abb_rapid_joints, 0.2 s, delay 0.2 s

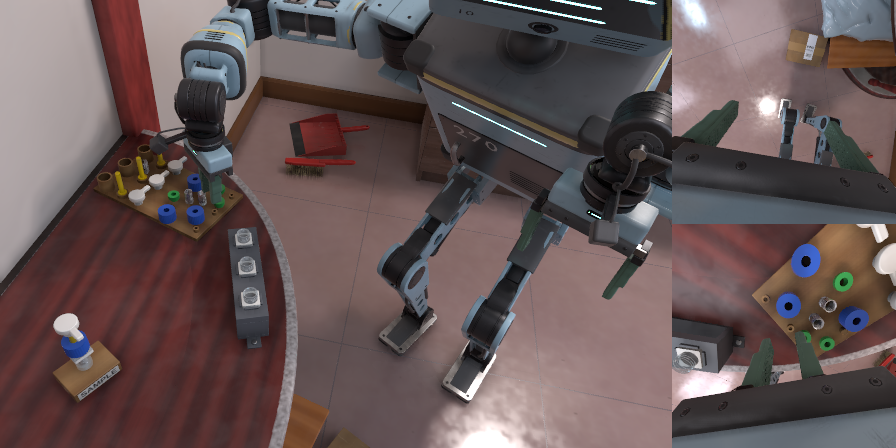R joints 104 78 -74 113 82 -85 50, 459 -422 82, 0 0 -100, -26 -97 0, 29. L joints 151 53 -83 131 116 -99 81, 380 206 297, 0 0 -100, 0 -100 0, 110. Torso joints 210. Base. Camera 961 229 805, -59 -40 -70, -63 77 9
T_ROB_R: MoveAbsJ [103.7,78.2,-73.5,113.3,82.2,-84.6,49.7], vmax, fine, tool0;
T_ROB_R: g_MoveTo 29.0;
T_ROB_L: MoveAbsJ [150.7,52.9,-83.1,131.0,116.4,-99.1,81.1], vmax, fine, tool0;
T_ROB_L: g_MoveTo 110.0;
Set_torso [210.0];
Set_base [0.0,0.0,0.0];

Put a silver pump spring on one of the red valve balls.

T_ROB_R: MoveAbsJ [100.7,83.0,-73.6,109.9,83.0,-80.7,50.1], vmax, fine, tool0;
Set_base [0.0,-0.1,0.0];
